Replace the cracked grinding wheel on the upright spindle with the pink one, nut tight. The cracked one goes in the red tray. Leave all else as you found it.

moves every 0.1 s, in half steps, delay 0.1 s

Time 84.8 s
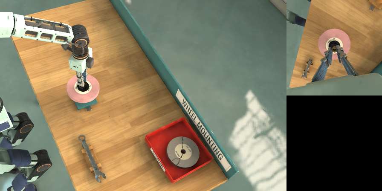C556 R465791454500600500533500594018e386692428

R500506500500516500500
R500506500500528500500
R500506500500548500500
R500506500498568500500
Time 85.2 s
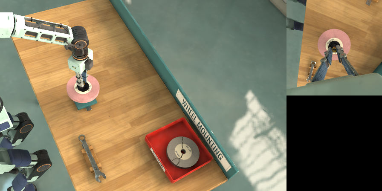C556 R465793454500600501549499587018e386692428

R500504498500588500500
R500504498500606500500
R500504498500616500500
R500504498502618500500
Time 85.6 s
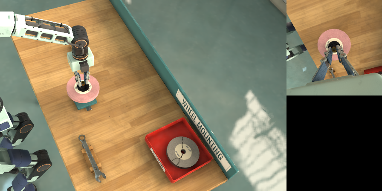C556 R465793454500600499594500535018e386692430

R500504498502616500500
R500502498502616502500
R500502498502616502500
R500502498502618500500
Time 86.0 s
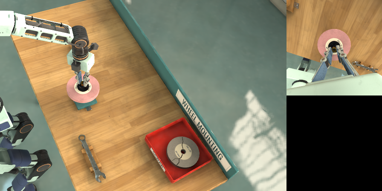C556 R465793454500600500587500451018e386692431

R500502498500618500500
R500502498502616502500
R500502498502616502500
R498502498502616500500
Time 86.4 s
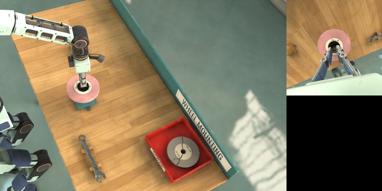C556 R465793454500600500517500402018e386692432

R498502498502616500500
R498502498502616500500
R498502498502616502500
R500502498502618500500
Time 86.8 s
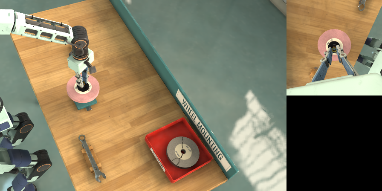C556 R465793454500600499436500423018e385692433

R500502500502618500500
R500502500502616500500
R500502500502616500500
R500502500502616500500
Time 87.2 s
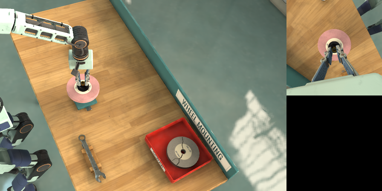C556 R465793454500600499401500512018e385692435

R500502500502616500500
R500502500502608500500
R500502500500568500500
R500502500500526500500
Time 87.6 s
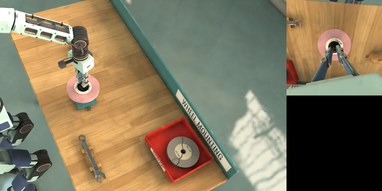C556 R465793454500600499433500574018e385692436

hold
hold
R500502500500498500510
hold
